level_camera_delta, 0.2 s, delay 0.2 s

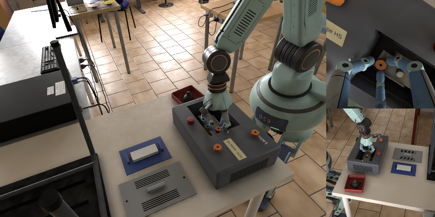R 149 581 556, 7 98 -19, -36 20 91, 29, tips 0 -23 147, 19 11 146, -20 11 146. Base. Camera 664, -6 65 76, 100 9 0

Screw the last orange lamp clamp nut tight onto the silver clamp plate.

R499505499500395499496t500505500i497498500m504498500
